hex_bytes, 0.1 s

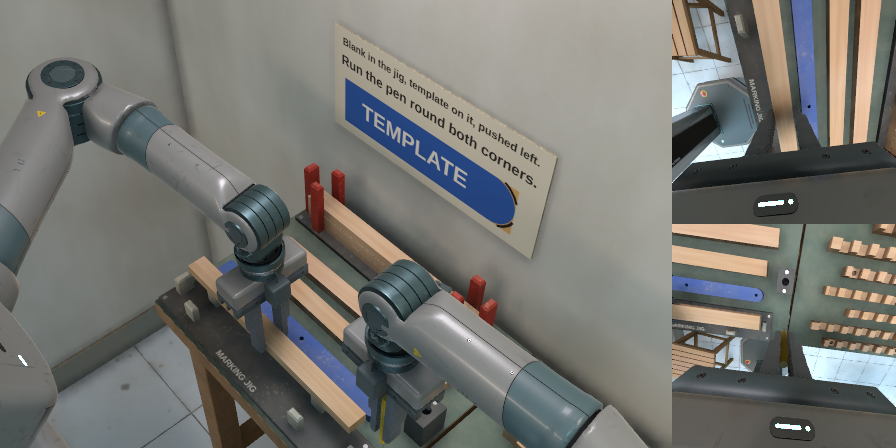R 59 924 529, -2 100 -1, 66 1 -75, 12. L -108 991 724, 0 100 1, 75 -1 66, 33. Base. Camera 1861, 0 72 70, 100 1 0

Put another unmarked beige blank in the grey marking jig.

800800800800800800FF58007CD80D800800800D2F800800800
